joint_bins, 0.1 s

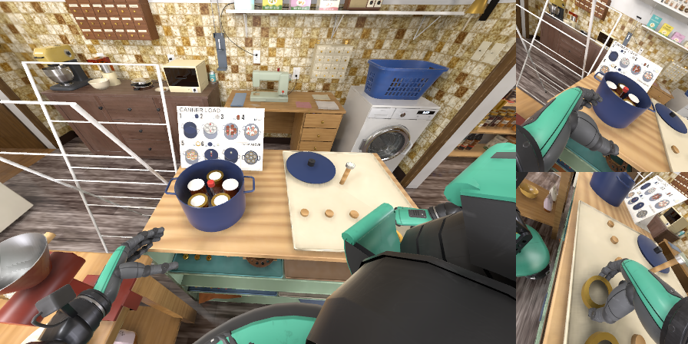R joints 107 134 -131 79 127 -62 -100, 77 -606 23, -3 4 -100, 87 50 0, 62, tips 15 8 124, 24 85 125, 6 84 125, -10 40 64, -21 39 58. L joints -25 27 -9 134 46 -38 45, 352 54 169, 11 -87 -48, -99 -12 0, 91, tips 15 6 124, 21 -100 125, 4 -100 125, -13 -100 121, -28 -100 105. Torso joints 394. Base. Head -32 42. Camera 77 -44 598, 62 -39 -68, -52 -85 1

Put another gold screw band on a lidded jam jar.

122 130 135 133 128 126 132 124 128 129 127 128 126 127 128 124 127 128 128 127 128 128 127 128 128 128 128 128 128 128 242 128 128 128 128 128 128 128 128 128 128 128 128 128 128 128 128 128 128 128 128 128
